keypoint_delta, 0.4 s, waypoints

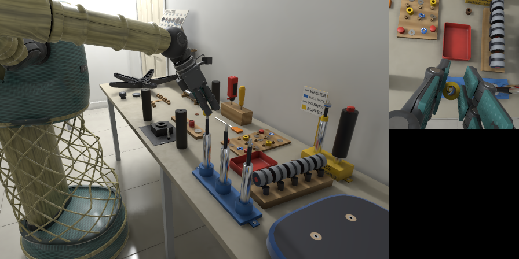R 47 290 820, 48 87 14, 26 1 -97, 23. Base. Camera 561, 0 42 91, 100 0 0

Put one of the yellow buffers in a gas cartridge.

R500532500501500495499500504 B500500500
